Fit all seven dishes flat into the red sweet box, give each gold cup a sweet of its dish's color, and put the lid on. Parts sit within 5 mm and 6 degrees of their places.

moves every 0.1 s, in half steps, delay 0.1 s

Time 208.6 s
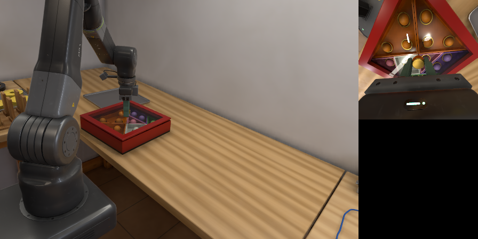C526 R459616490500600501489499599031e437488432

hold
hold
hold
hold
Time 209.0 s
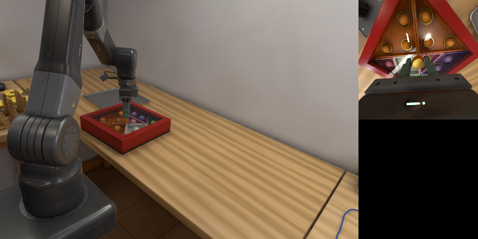C526 R459617490500600500490500599046e437488433

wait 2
R499486497
R499468497
R500438496
R499412494502500501540
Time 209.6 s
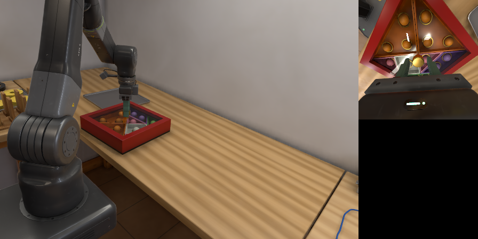C526 R459614490500600500490500599046e437487431

R491396488502500501540
R486394482500500500540
R483404478497500501540
R484422481499500502540
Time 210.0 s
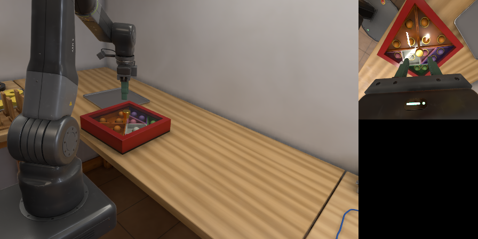C526 R458593488500600501490499599061e435480415

R488448485500500500528
R494470491
R498486496
R499494497
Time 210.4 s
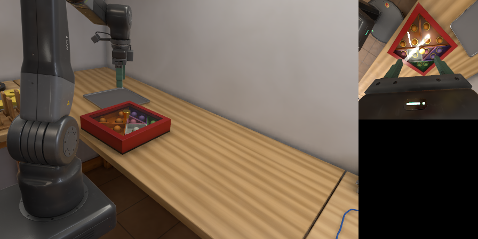C526 R455580485500600501490499599086e434477406

hold
hold
hold
hold
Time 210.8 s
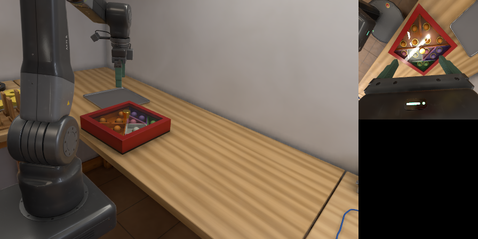C526 R455579485500600500490500599110e434477405

hold
hold
hold
hold
